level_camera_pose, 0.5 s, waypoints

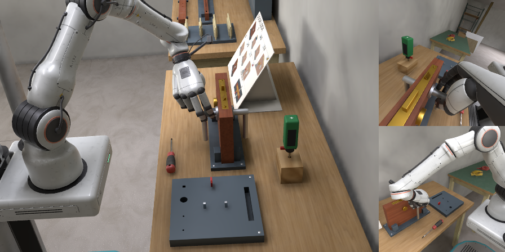R -2 861 1304, 30 95 -4, 1 -5 -100, 21, tips 18 44 176, 34 87 178, 7 86 179, -14 61 79, -31 59 72. Base. Camera 1021, -4 57 82, 100 8 0
R500715576530595496501495400021t500500500i500500500m500500500r500500500l500500500 B500500500

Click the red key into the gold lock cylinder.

R497707574529596496507494400025t503499500i500502500m502504499r500496514l501496512
